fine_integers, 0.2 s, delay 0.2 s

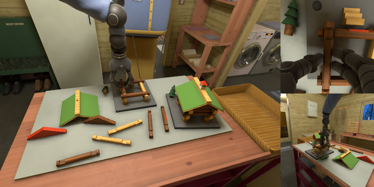R 644 -99 112, -3 4 -100, -27 96 5, 13, tips 0 -18 177, 15 17 179, -15 18 178. Base. Camera 1296 -7 617, -76 1 -65, -2 100 5
64436,-9938,11214,4184,-30898,-710,1307,0,-1799,17681,1517,1734,17871,-1517,1782,17801,0,0,0

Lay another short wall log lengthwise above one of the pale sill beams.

64429,-9944,11184,4187,-30893,-719,1530,0,-1916,17690,1517,1944,17874,-1517,1990,17807,-2,0,2
